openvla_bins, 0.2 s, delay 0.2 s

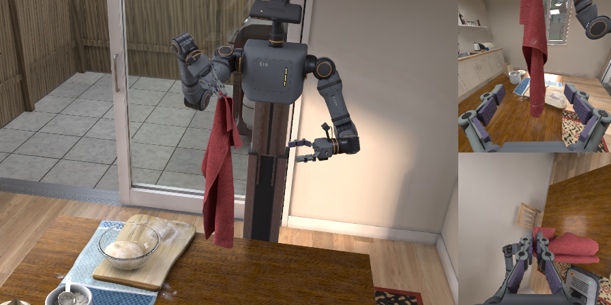R -27 -205 1747, 59 78 -21, -75 62 24, 4. L 236 -2 1905, -99 13 -11, -16 -46 87, 106. Camera 1376, 4 -89 -46

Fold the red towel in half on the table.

128 128 128 128 128 128 0 128 128 128 128 128 128 255
